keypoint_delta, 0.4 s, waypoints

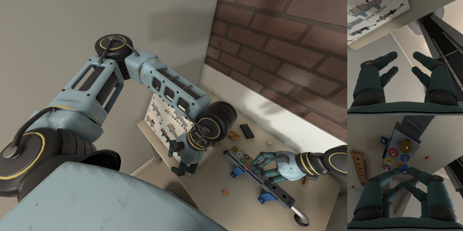R 322 492 125, -39 91 16, -37 0 -93, 12, tips 18 -15 131, 19 13 131, -19 6 130, -19 -6 130. L 12 413 126, -33 94 -8, 24 1 -97, 30, tips 18 23 131, 19 -23 131, -19 -23 131, -19 23 131. Base. Camera 1495, 0 80 60, 100 0 0

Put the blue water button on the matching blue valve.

R501506500493500486501500508t500503499i500496498m500498499r500502499 L500500500499500505501500496t500500500i500500500m500501499r500500500 B500500500
